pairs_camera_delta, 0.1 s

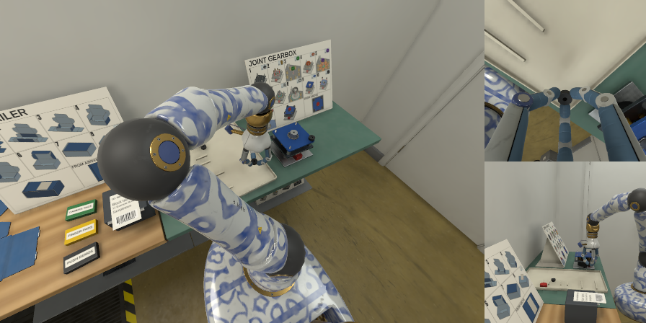R 42 -4 671, 0 60 80, 78 -50 38, 19, tips 0 -18 146, 14 9 146, -15 8 146. Base. Camera 612, 0 -60 -80

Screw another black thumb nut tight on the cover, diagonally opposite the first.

position x=+10 y=-19 z=+2 rotation rx=+0.0 ry=-14.2 rz=-18.8 grip=-15 thumb thumb_x=+0 thumb_y=+9 thumb_z=-4 index index_x=-10 index_y=-6 index_z=-5 middle middle_x=+11 middle_y=-5 middle_z=-5
